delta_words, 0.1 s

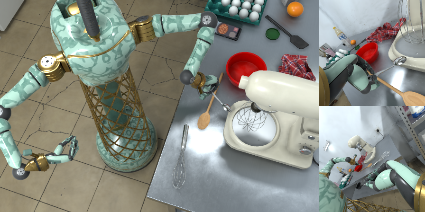R -346 1163 448, 39 5 92, 89 26 -39, 0, tips 11 34 104, 18 41 105, 3 41 105. L 174 1279 691, 16 97 -15, -76 3 -65, 0, tips 15 -28 91, 16 -44 92, 5 -33 62. Camera 2273, -3 90 44, 100 3 0

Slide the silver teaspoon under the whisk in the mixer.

R tipaway 0t500503499i500500500m500500500 L right 6 up 6 near 6 tipaway 0t501491496i502508495m500500500
